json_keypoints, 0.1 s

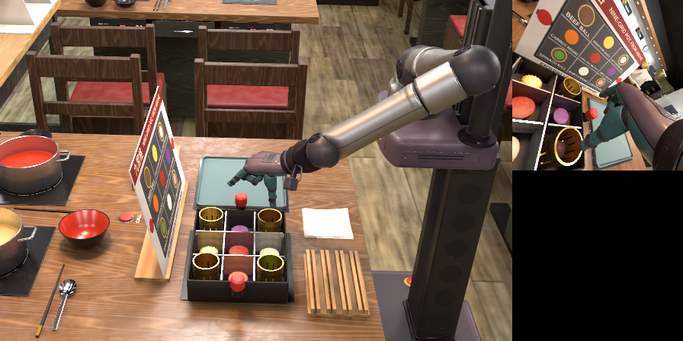R 468 218 127, 22 -24 -95, 90 -33 29, 68, tips 15 -10 124, 16 103 125, 6 43 74, -10 40 65, -22 39 59. Base. Camera 473 1589 1060, -1 -84 -54, -100 -1 3
{"arm": {"points": [442.1, 246.4, 240.8, 428.5, 232.8, 114.4, 507.8, 203.5, 139.9], "thumb": [15.3, -10.3, 123.6], "index": [15.6, 103.0, 124.7], "middle": [6.1, 43.1, 74.0], "ring": [-10.2, 40.5, 65.5], "little": [-21.6, 39.2, 59.3]}, "base": [0.0, 0.0, 0.000]}

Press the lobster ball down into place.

{"arm": {"points": [441.8, 245.8, 237.5, 428.0, 232.4, 111.0, 507.4, 202.9, 136.4], "index": [15.8, 103.4, 124.4], "middle": [6.1, 43.2, 73.3], "ring": [-10.2, 40.6, 65.4], "little": [-21.2, 39.2, 59.3]}}
